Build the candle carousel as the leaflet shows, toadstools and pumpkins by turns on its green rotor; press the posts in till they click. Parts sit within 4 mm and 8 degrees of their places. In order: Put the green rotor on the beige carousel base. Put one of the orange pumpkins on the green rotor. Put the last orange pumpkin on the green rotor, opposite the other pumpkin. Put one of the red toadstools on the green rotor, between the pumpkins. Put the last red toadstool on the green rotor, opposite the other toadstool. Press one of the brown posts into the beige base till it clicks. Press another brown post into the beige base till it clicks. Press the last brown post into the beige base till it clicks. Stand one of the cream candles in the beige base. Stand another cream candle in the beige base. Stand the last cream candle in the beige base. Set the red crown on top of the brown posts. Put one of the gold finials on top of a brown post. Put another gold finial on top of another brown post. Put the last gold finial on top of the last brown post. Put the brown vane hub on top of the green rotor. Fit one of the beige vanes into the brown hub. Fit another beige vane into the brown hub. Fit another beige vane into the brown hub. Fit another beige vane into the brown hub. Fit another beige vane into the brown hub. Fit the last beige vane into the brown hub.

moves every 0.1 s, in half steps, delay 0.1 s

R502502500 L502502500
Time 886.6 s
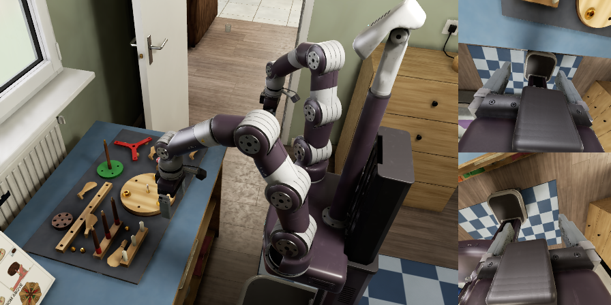C540 R554721557500600500529500596094e581625508 L470724449500600500529500596094e527633424

R502498502 L502496502
R504484502e500482498 L504482502e498482500
R506472503e500466500 L506470501e496468500
R504472500e498464502 L504470500e494468501
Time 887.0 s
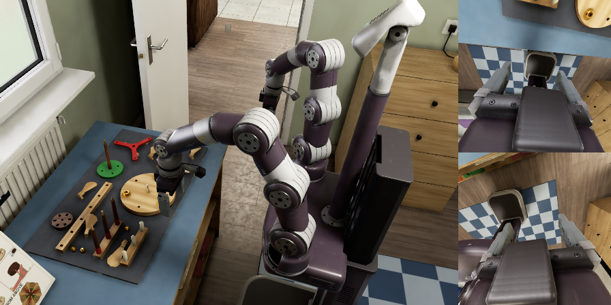C540 R553718557500600500529500596094e581624507 L470721449500600500529500596094e527632424

R502484500e498478500 L502482502e494482501
R502496502
hold
hold
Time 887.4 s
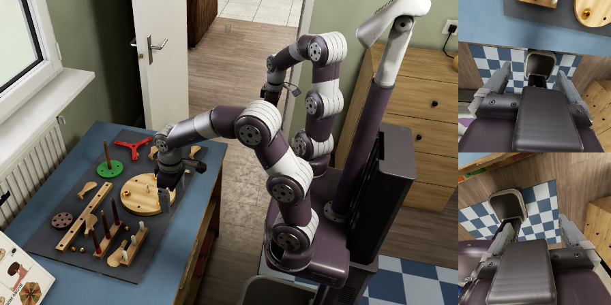C540 R554715557500600500529500596094e581619508 L470717449500600500529500596094e527627424

hold
hold
B500500498
B501500494
B502499487
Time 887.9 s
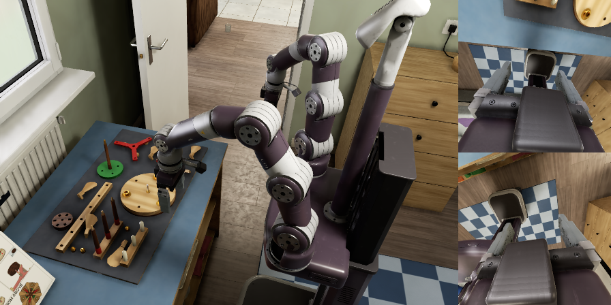C540 R554715557500600500529500596094e581619508 L470717449500600500529500596094e527627424

B504498479
B505498472
L510498505 B506498466
B507497459
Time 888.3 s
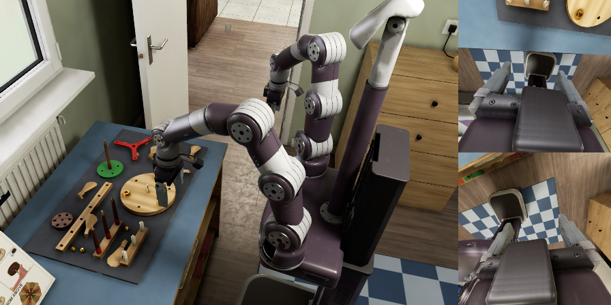C540 R557715559500600500535500594094e583619509 L468718456500600500535500594094e525627429

B508496453
B510496447
B511496442
B511496437
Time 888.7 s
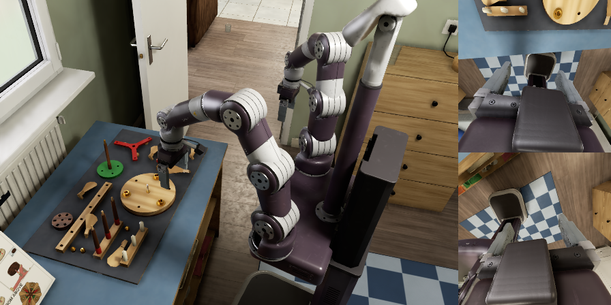C540 R572715565499600500548500588094e589619511 L469717476500600500547500588094e521626440

B511495432
B512494428
B513494425
B513494423
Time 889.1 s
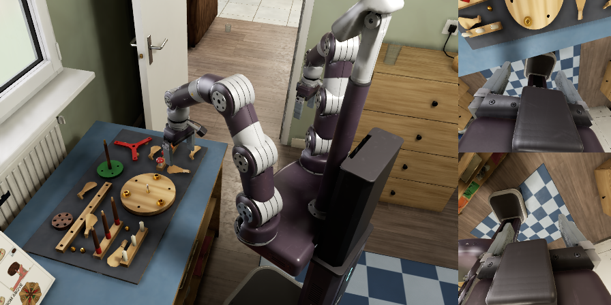C540 R591715569500600500565500576094e597619513 L472717502500600500564500576094e516626457

B513494420
B514493418
B514493417
B513493417
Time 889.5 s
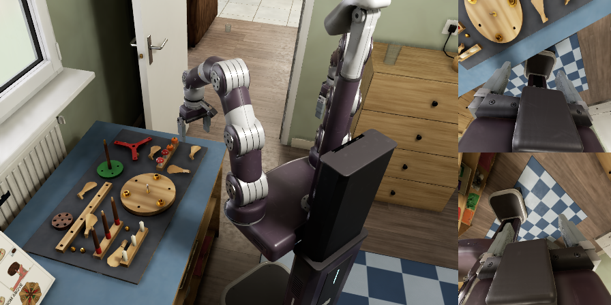C540 R615715569500600500581500558094e607619513 L483717533500600500581500559094e515626478

B513494417
B514494418
B514493419
B513493421
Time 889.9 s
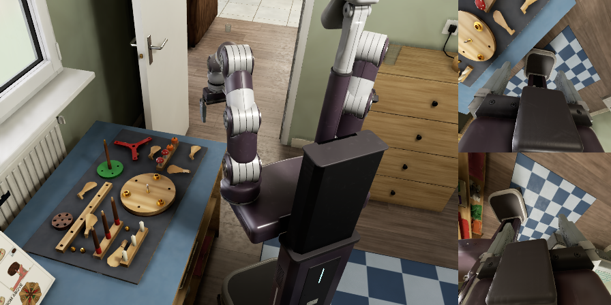C540 R639715562500600500593500536094e618619510 L503717561500600500593500536094e519626500

B512494424
B512495427
B512495430
B511495435
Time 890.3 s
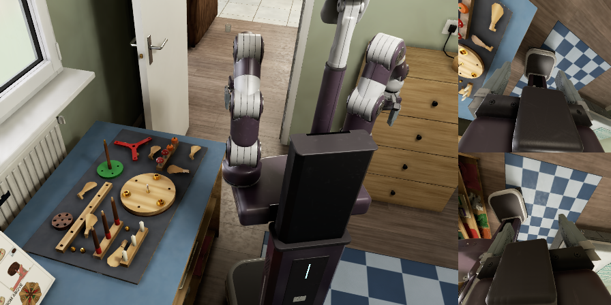C540 R660715551500600500599500513094e626619505 L527717581500600500599500513094e528626518

B510495440
B509495446
B508495451
B507496456
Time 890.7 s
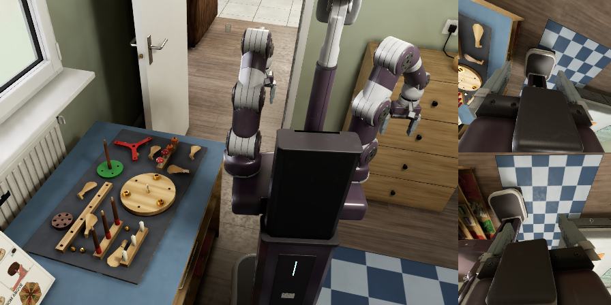C540 R672714537500600501600500494094e634619502 L547717592500600501600500495094e539627532

B507497462
B506498469
B504499476
B502500482
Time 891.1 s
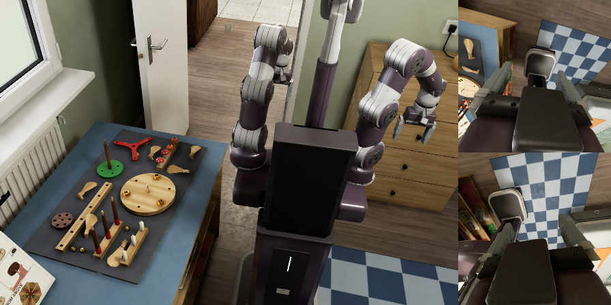C540 R681715530500600500598500483094e639619499 L564717599500600500599500483094e548627540

B502500489
B501502496
B500512500
B500525501
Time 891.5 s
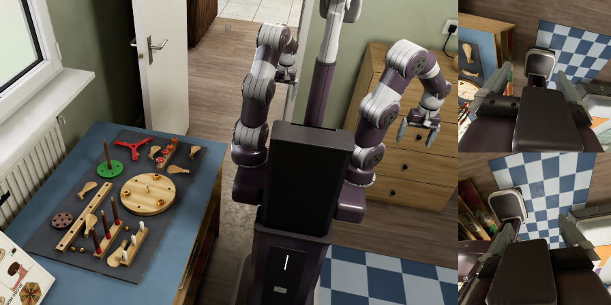C540 R683715527500600500598500479094e640619497 L568717600500600500598500479094e550627542

B500532501
B500527500
B500513500
hold
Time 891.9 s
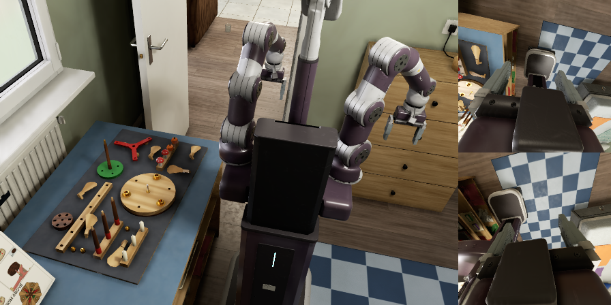C540 R669714529501600500598499479094e628619499 L554718603501600500598499480094e538627545

hold
hold
hold
hold
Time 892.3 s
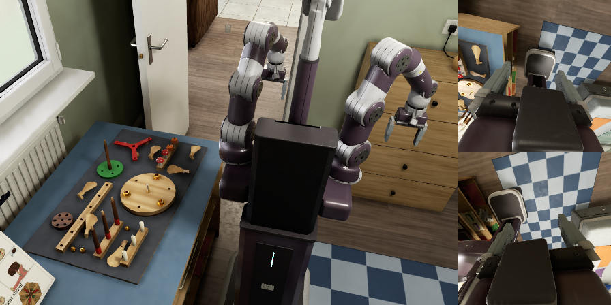C540 R672716529499600500598501479094e629620500 L557717602499600500598501479094e538627545

hold
hold
hold
hold
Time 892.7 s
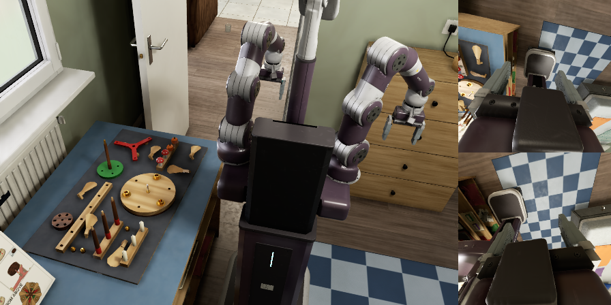C540 R671715529500600500598500479094e628619500 L556717603500600500598500480094e538627545

R500502496 L481502490500498500460
L458504483502496500460
L436506475502492502460
L417506469502488504476
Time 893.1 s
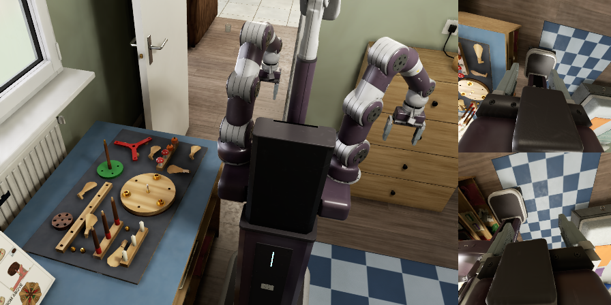C540 R671715529500600500598500479094e628619500 L551718601500600501598500481054e536626543

L399506465504482504500
R504502498 L386506461504478504500
L382504459506478505500
L382504457505476507500
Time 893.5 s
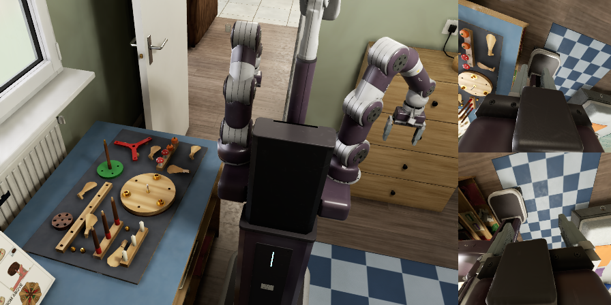C540 R671715529500600500598500479094e628619500 L529719594499600503600502493030e528623534

L384504457505474507500
L384504459505474507500
L382504459505472507500
L382504459505472507500
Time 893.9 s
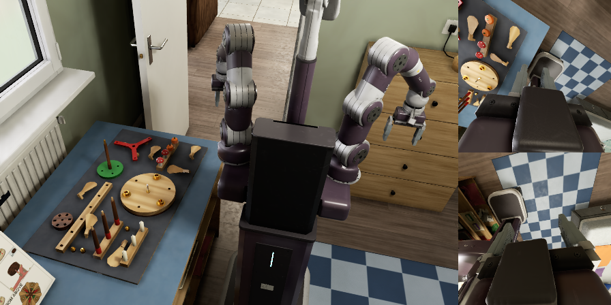C540 R671715529500600500598500479094e628619500 L503720585496600507599503512030e522621524

L382504459505472509500
L382504461507472509500
L380504461507472507500
L380504461508472505500
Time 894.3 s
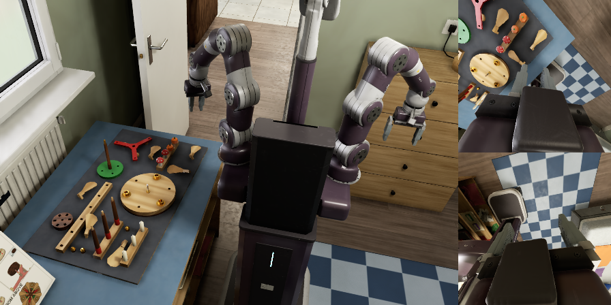C540 R671715529500600500598500479094e628619500 L476721576491599511594505533030e518621522

L380506461508472505500
L377508462505472507500
L377510462505474507500
L379510463508476505500
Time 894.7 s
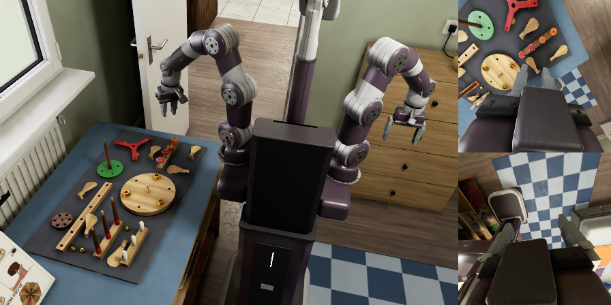C540 R671715529500600500598500479094e628619500 L449722567488598514586503552030e508623525

L379512463508476503500
L381514463508478503500
L395516466506482505500
L412514472504486504500
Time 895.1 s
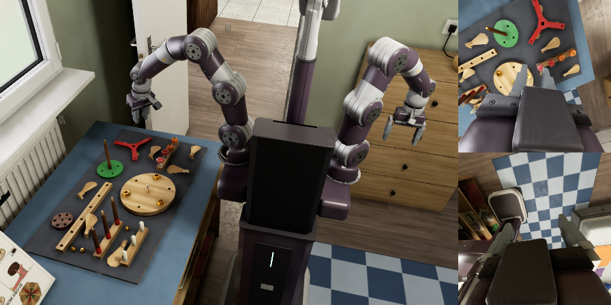C540 R671715529500600500598500479094e628619500 L423725559485597518576500566030e491629526

L436514481502490504500
L459512487
L483508492502498502500
hold
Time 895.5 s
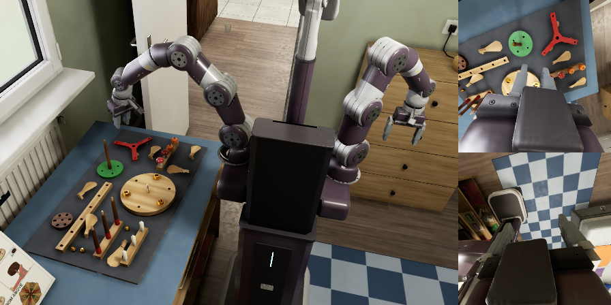C540 R671715529500600500598500479094e629620500 L407728554482597518571500571030e481634526

hold
L502500500
hold
L500502500
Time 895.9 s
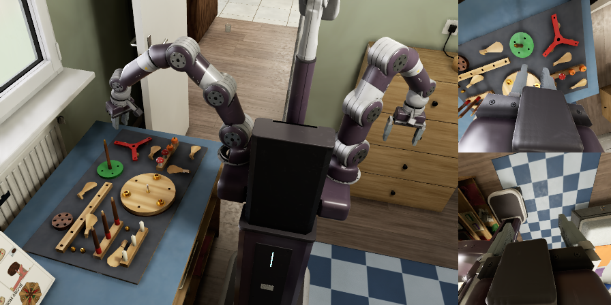C540 R671715529500600500598500479094e629619500 L407728554482597519570500571030e480635526

L490508499
L478514498
L460524494500500502500
L449530490
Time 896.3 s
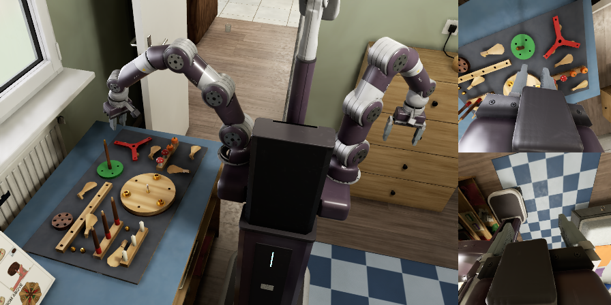C540 R671715529500600500598500479094e628619500 L404730554482597518570500571030e478637526

L449534490500502502500
L454534493
L470530495500500504500
L486526496
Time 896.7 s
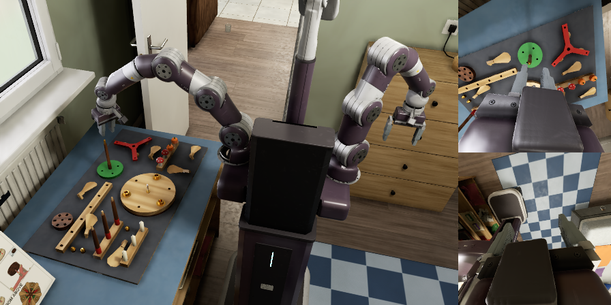C540 R671715529500600500598500479094e629620500 L392737552482597518571500570030e468646527

L496514500
L502504500
hold
hold
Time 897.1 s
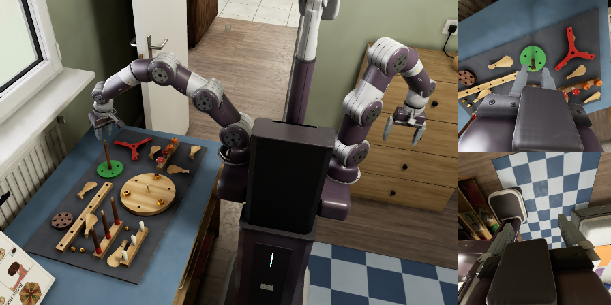C540 R671715529500600500598500479094e629620500 L389741552480596518571501571030e465648527

L504514498
L504528498
L504540498502500498500
L504544498
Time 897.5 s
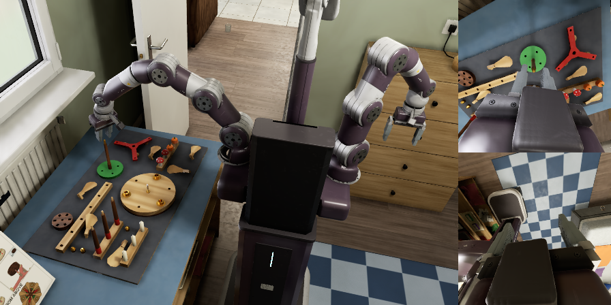C540 R671715529500600500598500479094e629620500 L389744551480596518571501570030e464650527

L504542498
L504536498
L504528498
L504518498
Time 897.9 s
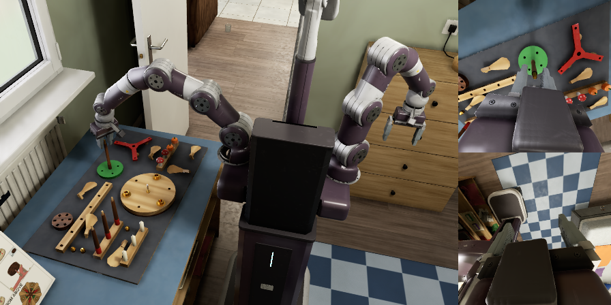C540 R671715529500600500598500479094e629620500 L389753551481596519571500570030e461655527

L504508500
hold
L506500499
hold
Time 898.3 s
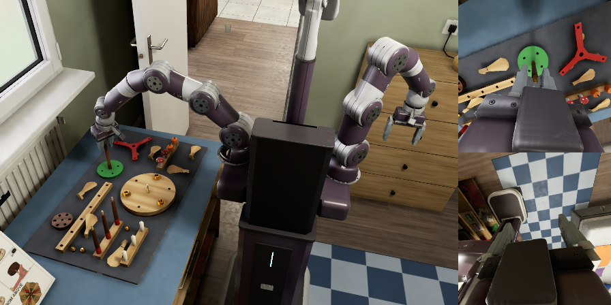C540 R671715529500600500598500479094e629620500 L389755551481596519571500571030e460656528

L504500498500502500470
hold
hold
hold
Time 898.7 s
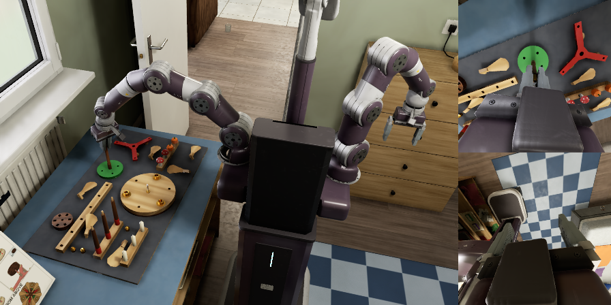C540 R671715529500600500598500479094e629620500 L389755551481596519572500570011e460656527

L506496501
L508480499
L513462495
L530450483
L550448469
